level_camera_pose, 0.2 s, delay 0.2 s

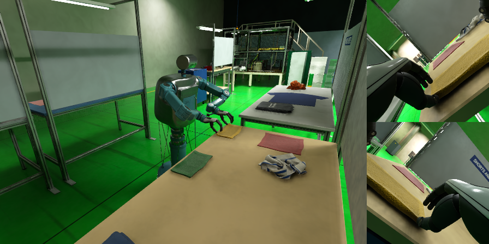R 257 596 1428, 45 83 -32, 69 -55 -48, 30, tips 15 25 124, 21 69 125, 4 69 125. L 376 597 1598, 45 83 -32, -68 55 48, 30, tips 15 -25 124, 21 -69 125, 4 -70 125. Base. Camera 1435, -1 34 94, 100 3 0
R564649607545583468569445452030t500500500i500500500m500500500 L594649650545583468432555548030t500500500i500500500m500500500 B500500500

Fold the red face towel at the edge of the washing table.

R565640605531593479576462447043t500493500i500506500m500507500 L596640648531592478424538553043t500507500i500494500m500494500
